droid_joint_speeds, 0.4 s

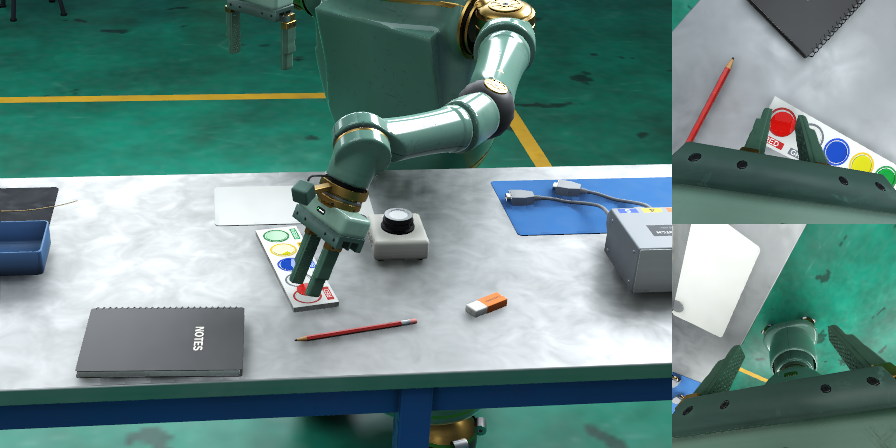R joints 139 19 -93 99 -97 113 -138, 462 -39 200, 0 0 -100, 0 -100 0, 110. L joints 100 31 -68 43 101 -87 18, 776 333 33, 39 -12 -91, -30 -96 0, 31. Torso joints 167. Camera 1820 1204 839, -70 -55 -46, -63 78 3

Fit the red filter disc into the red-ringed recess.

[0.00, 0.00, 0.00, 0.00, 0.00, 0.00, 0.00, 0.00, -0.03, -0.01, 0.00, -0.03, -0.02, 0.04, -0.04, 0.73, 0.000]
